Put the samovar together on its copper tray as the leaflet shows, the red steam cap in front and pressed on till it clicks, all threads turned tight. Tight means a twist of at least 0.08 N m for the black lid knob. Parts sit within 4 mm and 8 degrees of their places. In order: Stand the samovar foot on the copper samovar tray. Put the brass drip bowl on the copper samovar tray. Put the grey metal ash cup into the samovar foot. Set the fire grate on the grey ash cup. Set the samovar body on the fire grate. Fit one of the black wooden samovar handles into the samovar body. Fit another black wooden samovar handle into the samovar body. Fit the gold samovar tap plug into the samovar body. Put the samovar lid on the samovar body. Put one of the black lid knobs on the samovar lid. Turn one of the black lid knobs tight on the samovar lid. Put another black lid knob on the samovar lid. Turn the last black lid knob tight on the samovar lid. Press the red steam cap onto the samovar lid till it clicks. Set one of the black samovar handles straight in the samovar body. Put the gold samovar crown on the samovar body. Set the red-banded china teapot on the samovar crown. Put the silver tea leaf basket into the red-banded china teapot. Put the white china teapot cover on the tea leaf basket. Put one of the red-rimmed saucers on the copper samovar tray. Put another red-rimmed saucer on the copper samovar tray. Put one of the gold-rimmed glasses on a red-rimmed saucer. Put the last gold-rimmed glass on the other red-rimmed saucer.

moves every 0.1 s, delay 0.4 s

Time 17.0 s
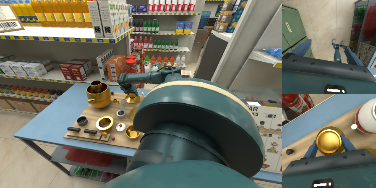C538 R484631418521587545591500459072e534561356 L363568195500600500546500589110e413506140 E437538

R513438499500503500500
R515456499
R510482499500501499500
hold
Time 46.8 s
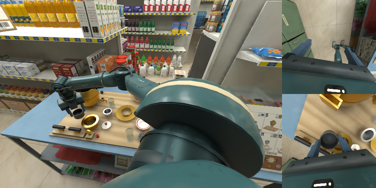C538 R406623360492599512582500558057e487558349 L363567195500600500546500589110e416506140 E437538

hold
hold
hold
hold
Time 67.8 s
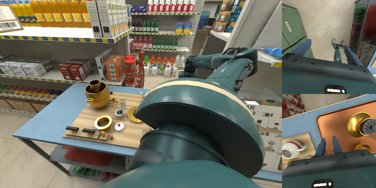C538 R579615414503598518599500483023e579536334 L363567195500600500546500589110e413506140 E437538

R484497500501498500540
R470494499502496500540
R457491497503494499540
R446489496504492499540
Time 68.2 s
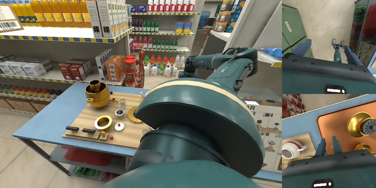C538 R579615414503598518599500483023e579536334 L363567195500600500546500589110e413506140 E437538

R439487496504491500533e497494502
R436487496503491500500e494499506
R435487496504491500500e491502510
R436488496504491500500e489504512
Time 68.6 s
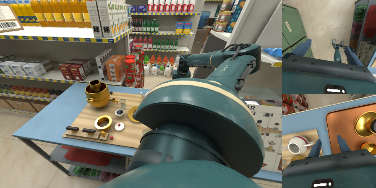C538 R565612413502598521600500490057e579533333 L363567195500600500546500589110e413506140 E437538

R435487496504491501500
R435487496504491501500
R435487496504491501500
R435487496504490501500
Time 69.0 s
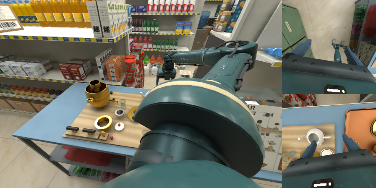C538 R538606412500596527600500503086e576531335 L363567195500600500546500589110e413506140 E437538

R435487496503490501500
R437488496503491501500
R436488496504492501500
R436487496504491502500
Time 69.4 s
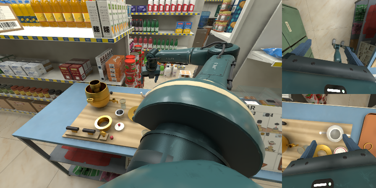C538 R511601410495595532599500517086e569534342 L363567195500600500546500589110e413506140 E437538

R435487496504491502500
R436487496504491502500
R436487495504491502500e453510513
R436488495504491502500
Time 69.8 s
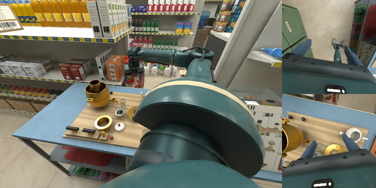C538 R483595409489593536595500530086e557541351 L363567195500600500546500589110e413506140 E437538

R435488496504491502500
R437493496504491502500
R440496496504492502500
R451503496503493502500
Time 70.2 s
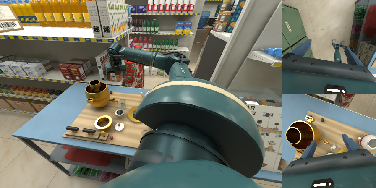C538 R456590407482590539591500542086e538548358 L363567195500600500546500589110e413506140 E437538

R463508497502494502500
R478511499
R490511500501498501500
R497508500
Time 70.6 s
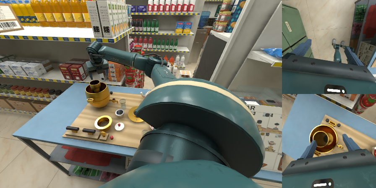C538 R430587405475588541585500553086e516550359 L363567195500600500546500589110e413506140 E437538

R500503500
hold
hold
hold
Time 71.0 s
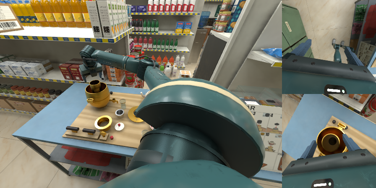C538 R421591405471587541582500557086e507552358 L363567195500600500546500589110e413506140 E437538

R501504500500499500500
R501508500500498500500
R501513500
R500515500500499500500
R500517500
R500517500
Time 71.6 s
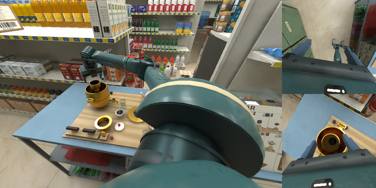C538 R421592405471587541582500558086e508553358 L363567195500600500546500589110e413506140 E437538

R500516500
R500516500
R500512500
R500507500
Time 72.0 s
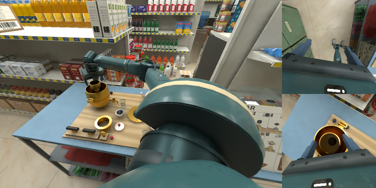C538 R422598405470587540581500559086e509555358 L363567195500600500546500589110e413506140 E437538

hold
R500501500
R500500500500500500460
R500500500500500500460
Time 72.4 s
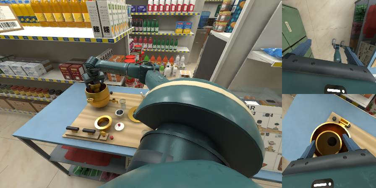C538 R422605405470587540581500559086e509557357 L363567195500600500546500589110e413506140 E437538

R500500500500500500460
R500500500500500500460
R500500500500500500490
R500500500500500500490
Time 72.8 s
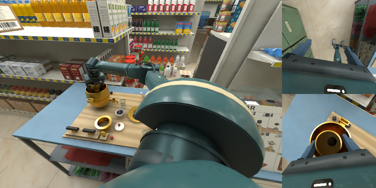C538 R422605405470587540581500559081e509557357 L363567195500600500546500589110e413506140 E437538

R500499500500500500490
R500494500
R500486500
R501472500500503500500
R501457500501507501500
R504442498501509501500
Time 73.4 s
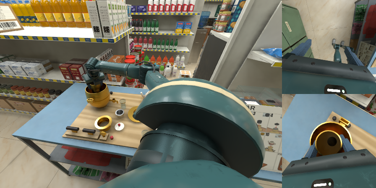C538 R422605405470587540581500559068e509557357 L363567195500600500546500589110e413506140 E437538

R510438499501510501500
R520440501500511501500
R529445501500512501500
R539454500501512501500
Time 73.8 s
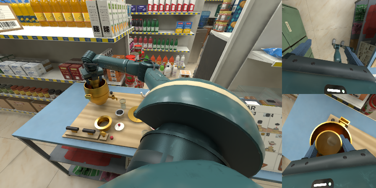C538 R422597405473587541583499555068e508554357 L363567195500600500546500589110e414506140 E437538

R547463500501512501500
R554475501500511500500
R558483502500511500500
R560492501501512500500
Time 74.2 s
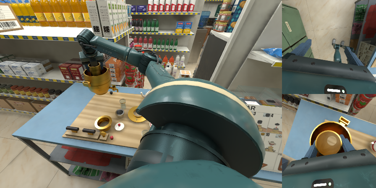C538 R432572405481587546592500539068e509547358 L363567195500600500546500589110e414506140 E437538

R560496501501512500500
R560498500500512499500
R560498500500512499500
R560499500500512500500
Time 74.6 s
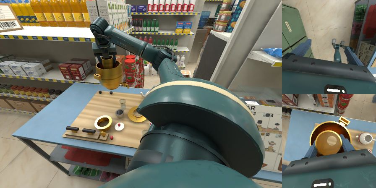C538 R454564406488587548597500523068e525544359 L363567195501600500546500589110e413506140 E437538

R561499501500512500500
R559498500500511500500
R560498500501512499500e539494479
R559498499501512499500e536496477
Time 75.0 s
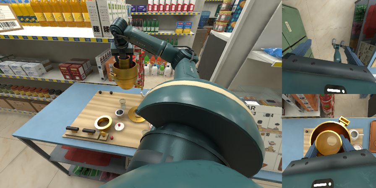C538 R476564407497587550600500508068e544543356 L363567195500600500546500589110e413506140 E437538

R559498500500512499500e532498477
R559498500500511500500e532497474
R559498500500512500500e529498474
R559497499500512499500
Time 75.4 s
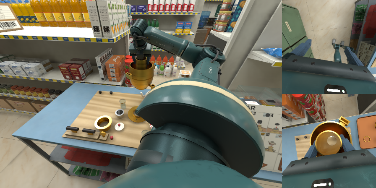C538 R504566407506587550599500488068e563539347 L363567195500600500546500589110e413506140 E437538

R559497499500512499500
R558498499500511500500
R559498500500512500500
R559497499500512499500e514502480
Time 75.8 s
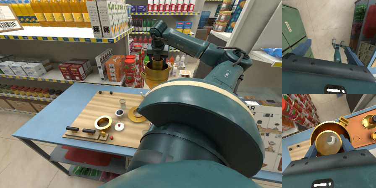C538 R529567408514587548596501471068e576539337 L363567195500600500546500589110e413506140 E437538

R558497499501512499500
R557497499501512499500
R558497499500512500500
R558498499500512500500
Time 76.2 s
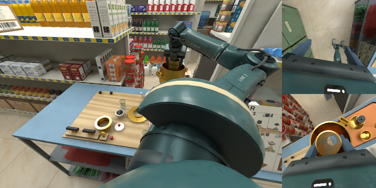C538 R551568408521587545591500458068e585537326 L363568195500600500546500589110e413506140 E437538

R557498499500512499500e504500492
R557499499500512499500e502503496
R556500499500511500500
R555503499500511500500
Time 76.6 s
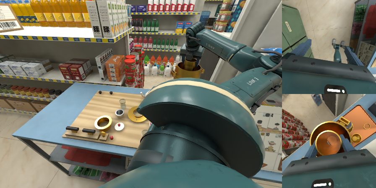C538 R579569409529587540581500441068e589537319 L363567195500600500546500589110e413506140 E437538

R550506499500510499500
R539510499501509499500
R528511500501507499500
R515510499500505499500
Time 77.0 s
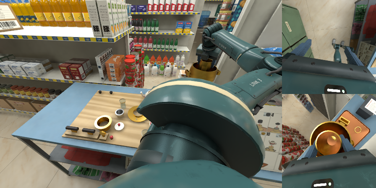C538 R601569409535587535571500429068e590537316 L363566195500600500546500589110e413506140 E437538

R506507499500503499500
R499501499
hold
R498495498500500500500
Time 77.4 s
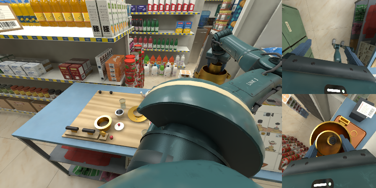C538 R620576409540587530560500420068e589538318 L363566195500600500546500589110e413506140 E437538

hold
hold
R498495499
hold
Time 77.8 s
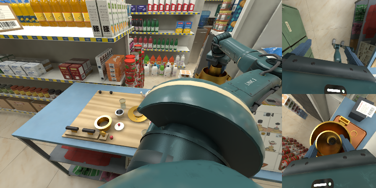C538 R621578409541586529558500419068e589539319 L363566195500600500546500589110e413506140 E437538

hold
hold
hold
R499494498
hold
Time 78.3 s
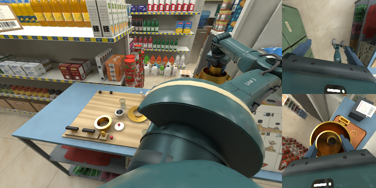C538 R621578409541587529558500419068e589539319 L363566195500600500546500589110e413506140 E437538

R499494498
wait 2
R499498498
R498502498500500500500
R498504498499501501500
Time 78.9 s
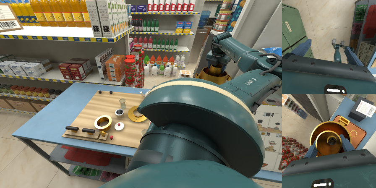C538 R621578409541587529558500419068e589539319 L363566195500600500546500589110e413506140 E437538

R498503498
R499503498
R498503498500500500500e500506501 Le499500500
R498503498499500501500
R498503498
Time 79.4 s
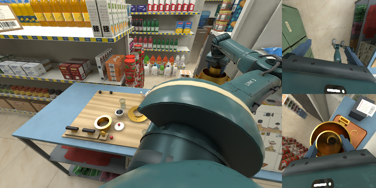C538 R621580409540587529558500419068e589539319 L363566195500600500546500589110e413506140 E437538

hold
hold
hold
R498495499
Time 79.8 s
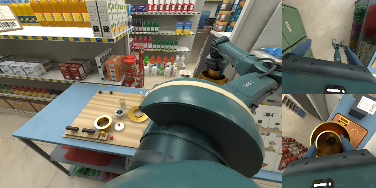C538 R621584408539588527557500418068e589542319 L363567195500600500546500589110e413506140 E437538

hold
hold
R498495499
hold
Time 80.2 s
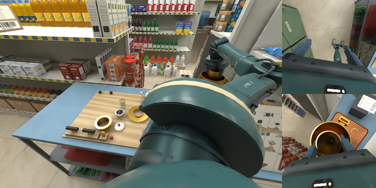C538 R621585408539588527558500418068e589542319 L363567195500600500546500589110e413506140 E437538

hold
hold
R499495498500501500500
hold
R499496499500501501500
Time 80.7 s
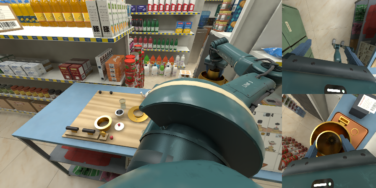C538 R620585409539588527558500418068e589542319 L363567195500600500546500589110e413506140 E437538

R500498499
R500499498
R499500498
R498501498
R498501499
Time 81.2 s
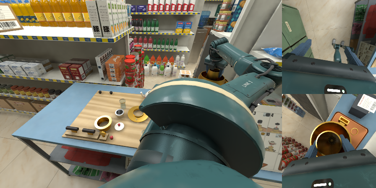C538 R620585409539588526557500418068e589542320 L363567195500600500546500589110e413506140 E437538

R499501498
R499501499
R499501499
R499499499
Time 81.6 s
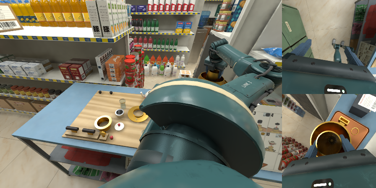C538 R620587409538589526557500418068e589543320 L363567195500600500546500589110e413506140 E437538

R499498499
R499498498
R498498499
R499495499
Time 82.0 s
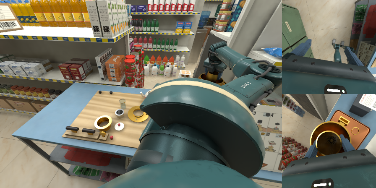C538 R621589409538589526556500417068e588544320 L363567195500600500546500589110e413506140 E437538

hold
hold
hold
hold
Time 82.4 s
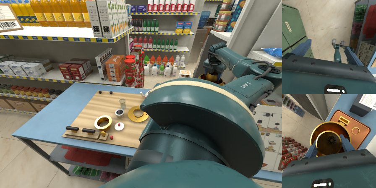C538 R621590409539588526556500417068e589544320 L363567195500600500546500589110e413506140 E437538

hold
R499497499
R500501499500500500510
R500501499500500500509
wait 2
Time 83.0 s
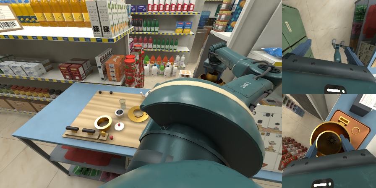C538 R621590409538589526556500417068e589544320 L363567195500600500546500589110e413506140 E437538

hold
R500497500
R500493500
R500488500
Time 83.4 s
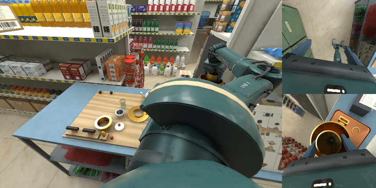C538 R621591409538589526557500418077e589544320 L363567195500600500546500589110e413506140 E437538

R500483500
R500476500
R497472499500500500505
R485473495500498500500
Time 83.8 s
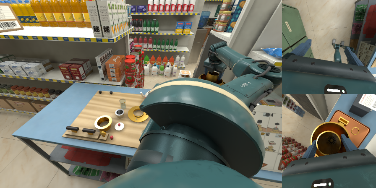C538 R621589409538589526556500417077e589543320 L363567195500600500546500589110e413506140 E437538

R470478490499496501500e506495488
R455489485499495501500e508501486
R444501483499494502500
R439509482499493502500
